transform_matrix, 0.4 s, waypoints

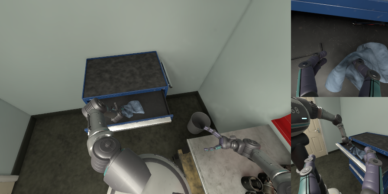R 320 -96 348, -34 94 -7, 94 34 -1, 83, tips 0 -50 96, 8 49 97, -8 49 97. L 289 467 76, 49 52 -70, 73 -69 0, 44, tips 0 28 96, 8 -27 97, -8 -28 97. Camera 38 41 925, 45 31 -84, 57 -82 0
right matrix: -0.012 0.940 -0.342 0.320 0.070 0.342 0.937 -0.096 0.997 -0.013 -0.070 0.348; gripper: 0.083; thumb: 0.000 -0.050 0.096; index: 0.008 0.049 0.097; middle: -0.008 0.049 0.097
left matrix: 0.475 0.728 0.494 0.289 0.510 -0.685 0.520 0.467 0.717 0.005 -0.697 0.076; gripper: 0.044; thumb: 0.000 0.028 0.096; index: 0.008 -0.027 0.097; middle: -0.008 -0.028 0.097

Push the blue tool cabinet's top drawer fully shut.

right matrix: -0.012 0.940 -0.341 0.320 0.070 0.341 0.937 -0.096 0.997 -0.013 -0.070 0.348
left matrix: 0.475 0.677 0.562 0.277 0.434 -0.736 0.520 0.402 0.766 -0.003 -0.643 0.160; gripper: 0.045; index: 0.008 -0.028 0.096
